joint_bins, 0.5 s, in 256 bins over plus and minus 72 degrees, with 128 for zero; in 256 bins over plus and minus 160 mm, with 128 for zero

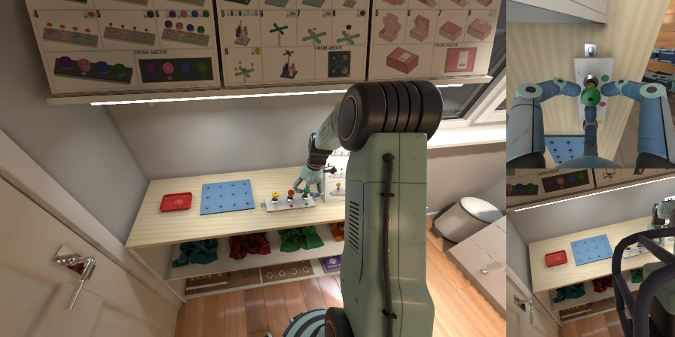R joints 31 28 102 5 43 -168, 417 -255 65, 0 0 -100, -69 72 0, 33, tips 0 -24 132, 21 13 133, -21 12 133. Torso joints 288. Base. Head -25 42. Camera 48 175 666, 67 -31 -67, -42 -91 0

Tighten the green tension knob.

128 128 128 128 128 128 16 128 133 127 122 124 125 135 124 125 128 128 128 128 128 128
